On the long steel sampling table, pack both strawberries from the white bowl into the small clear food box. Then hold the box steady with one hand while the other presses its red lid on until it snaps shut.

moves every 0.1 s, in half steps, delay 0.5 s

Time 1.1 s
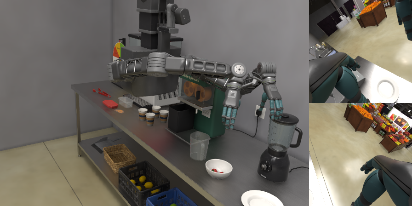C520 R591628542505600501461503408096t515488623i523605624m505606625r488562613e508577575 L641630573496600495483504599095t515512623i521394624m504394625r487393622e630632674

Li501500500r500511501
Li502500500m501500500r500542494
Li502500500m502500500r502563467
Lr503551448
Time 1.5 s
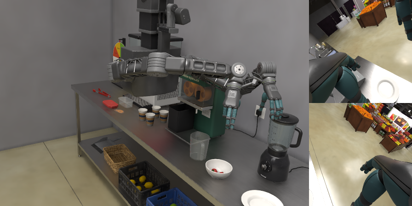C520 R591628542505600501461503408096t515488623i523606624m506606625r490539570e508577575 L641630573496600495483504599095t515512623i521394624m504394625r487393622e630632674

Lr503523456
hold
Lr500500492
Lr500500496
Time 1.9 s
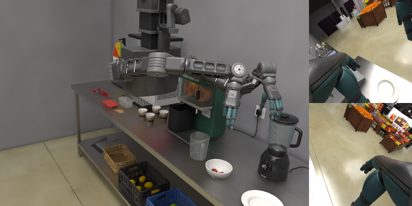C520 R591628542505600501461503408096t515488623i523606624m506606625r490540566e508577575 L641630573496600495483504599095t515512623i522395624m504394625r487400622e630632674

R500496500 L500496500
R500486500e500486500 L500486500e500486500
R500474500e500472500 L500474500e500472500
R500462500e500462500 L500462500e500462500
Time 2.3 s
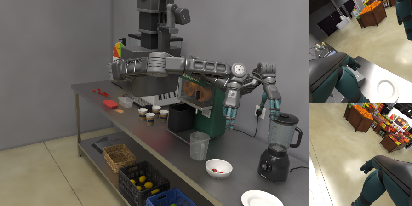C520 R591628542505600501461503408096t515488623i523606624m506606625r490540566e508577575 L641630573496600495483504599095t515512623i523394624m506394625r490460570e630632674

R500452500e500458500 L500454500e499458497
R500448500e501454503 L500448500e500452496
R501454498e502456501 L501452498e501456498
R500460500e500460500 L500460500e500458500
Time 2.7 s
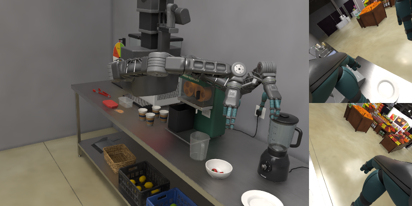C520 R591627542505600501461503408096t515488623i523606624m506606625r490540566e508576575 L640628573496600495483504599095t515512623i523394624m506394625r490460567e631631674

R500460500e500460500 L500460500e500458500
R500458500e500458500 L500460500e500460500
R500458500e500458500 L500458500e500460500
R500460500e500458500 L500458500e500458500
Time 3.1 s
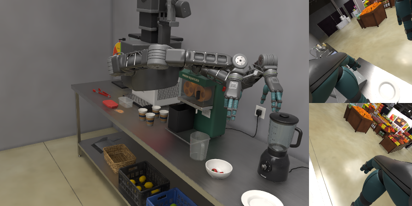C520 R591617542505600501461503408096t515488623i523606624m506606625r490540566e508567576 L641619573496600495483505599095t515512623i523394624m506394625r490460567e631622674

R500462500e500460500 L500460500e499458502
R500460500e500458500 L500460500e499458502
R500458500e500458500 L500458500e500458500
R500456500e500458500 L500458500e500458500
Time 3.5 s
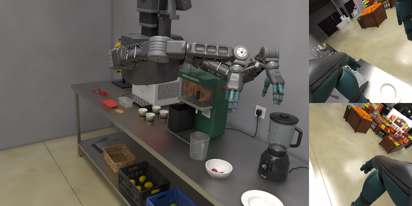C520 R591608542505600501461503408096t515488623i523606624m506606625r490540566e508558576 L641610573496600495483504599095t515512623i523394624m506394625r490460567e631613674

R500460500e500460500 L500462500e499460502
R500468500e499462497 L500468500e500464504
R500482500e499474497 L500480500e500474504
hold
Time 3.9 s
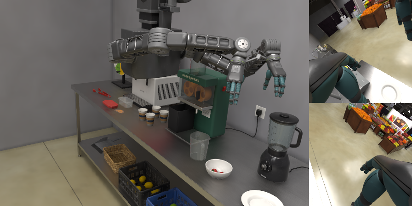C520 R591600542505600501461503408096t515488623i523606624m506606625r490540566e508549576 L641601573496600495483504599095t515512623i523394624m506394625r490460567e631604674

hold
hold
hold
hold
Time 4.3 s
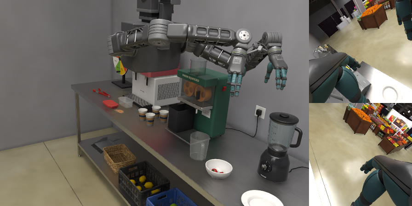C520 R591591542505600501461503408096t515488623i523606624m506606625r490540566e508541575 L641592573496600495483504599095t515512623i523394624m506394625r490460567e631595674

hold
R501504503503500499500
R503512507507500497500
R507520511510500495500
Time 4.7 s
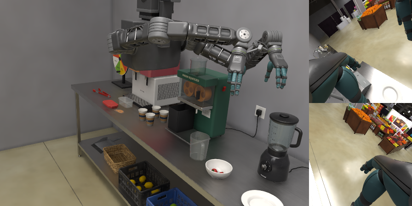C520 R591591542505600501461503408096t515488623i523606624m506606625r490540566e508540575 L641592573496600495483504599095t515512623i523394624m506394625r490460567e630594674

R508530517514500492500
R511540524520500491500
R513548532526500488500
R516552538530502486500
R517554544534504483500
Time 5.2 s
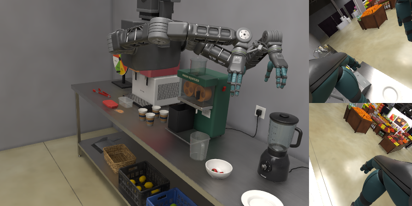C520 R591592543506600504461506408096t515488623i523606624m506606625r490540566e508540575 L641592573496600495483504599095t515512623i523394624m506394625r490460567e630594674

R520556550540506480500
R522556556544508478500
R523552561549510478500
R522546563553514476500
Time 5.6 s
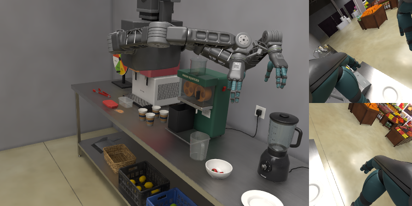C520 R594600548513598518462521410096t515488623i523606624m506606625r490540566e507545572 L641592573496600495483504599095t515512623i523394624m506394625r490460567e630594674

R522540563555518476500
R521530560560522476500
R524520555562528475500
R522512544567532476500
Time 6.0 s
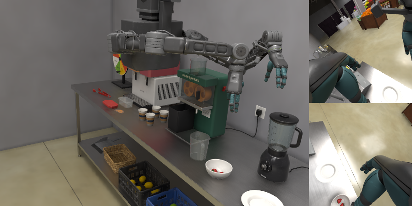C520 R599611560527586543464550422096t515488623i523606624m506606625r490540566e504554568 L641592573496600495483504599095t515512623i523394624m506394625r490460567e630594674

R518504532570536478500
R513498513571542481500
R508496495573546484500
R498502477576548488500
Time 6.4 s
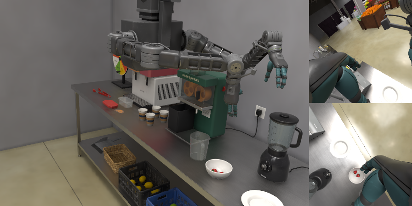C520 R605619574547556568468583454096t515488623i523606624m506606625r490540566e500568564 L641592573496600495483504599095t515512623i523394624m506394625r490460567e630594674

R488512462576550495500
R475526449578550504500
R462544443582548511500
R449564445583546518500e427578530
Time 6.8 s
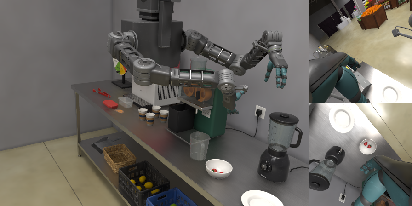C520 R610618581572511569478597508096t515488623i523606624m506606625r490540566e491585562 L641592573496600495483504599095t515512623i523394624m506394625r490460567e630594674

R436578451586542525500e425576538
R424590460589536527500e421570543
R414600468591532528500e419562546
R408604478590530530500e417554550
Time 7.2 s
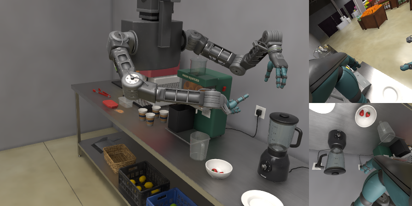C520 R608619573591478534495577564096t515488623i523606624m506606625r490540566e479602564 L641592573496600495483504599095t515512623i523394624m506394625r490460567e630594674

R401604488590528530500e417546554
R395602494589526527500e416538556
R390598500590526525500e416530556
R386592505588526524500e416520559
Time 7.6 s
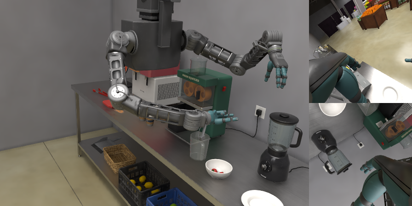C520 R595635560599487491512524596096t515488623i523606624m506606625r490540566e463618572 L641592573496600495483504599095t515512623i523394624m506394625r490460567e630594674

R383586510585526522500e419512558
R383580514583526518500e420504556
R382574519581526517500e422498553
R384564520578526515500e425490552
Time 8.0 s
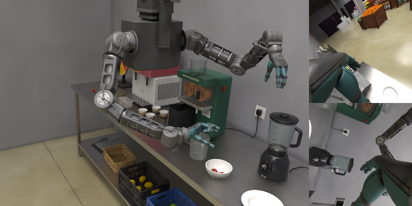C520 R574659556594522472534465587096t515488623i523606624m506606625r490540566e445628583 L641592573496600495483504599095t515512623i523394624m506394625r490460567e630594674

R387556522576526514500e429484550
R391546524573526512500e434480546
R394540526568526512500e436474543
R398534524564524511500e441470538
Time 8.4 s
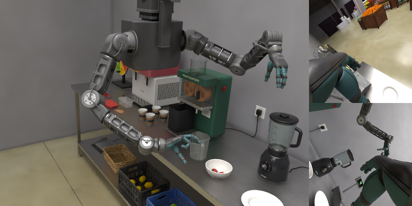C520 R549679558582553480556429542096t515488623i523606624m506606625r490540566e427631595 L641592573496600495483504599095t515512623i523394624m506394625r490460567e630594674

R404528522560524509500e446468534
R411522522557524507500e450466530
R417516524553524505500e455466526
R424512521549524505500e460466522
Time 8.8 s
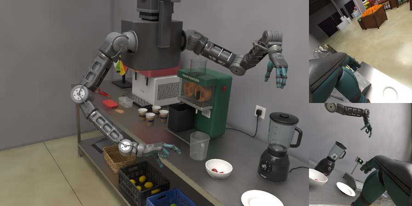C520 R524692564574568500567427487096t515488623i523606624m506606625r490540566e411628605 L641592573496600495483504599095t515512623i523394624m506394625r490460567e630594674

R429510519545522504500e464466520
R436506516542520505500e469468516
R441504515537518504500e473468514
R449502513534516502500e476470511
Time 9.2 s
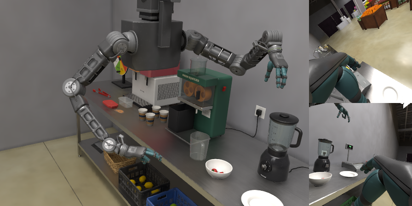C520 R503698569570569518565447446096t515488623i523606624m506606625r490540566e400621613 L641592573496600495483504599095t515512623i523394624m506394625r490460567e630594674

R457502513529516502500
R462502512527514502500
R468500510522512502500
R472500506518510502500e487482506 L500500500
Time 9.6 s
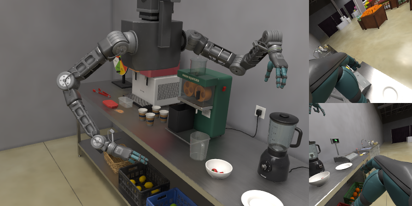C520 R488700574572563529556473422096t515488623i523606624m506606625r490540566e392614617 L641592573496600495483504599095t515512623i523394624m506394625r490460567e631594674

R480500506515508502500e490488508
R485500505511506502500e492490505
R489500503507504500500
R494500501504502500500
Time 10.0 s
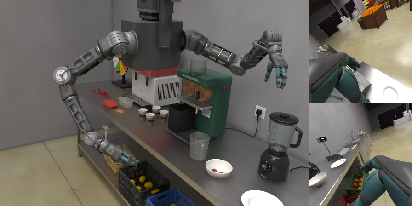C520 R478700577575557534546493411096t515488623i523606624m506606625r490540566e387608618 L641592573496600495483504599095t515512623i523394624m506394625r490460567e630594674

hold
hold
hold
L496508495
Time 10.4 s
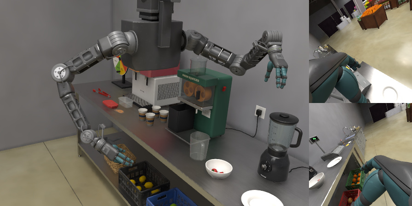C520 R473700578576554536540504409096t515488623i523606624m506606625r490540566e385605619 L641592573496600495483504599095t515512623i523394624m506394625r490460567e630594674

L482534479501502506500
L458578455503506511500
L428628434503508518500e465548476
L390672422502510523500e450566471
L354706421502510527500e434580470
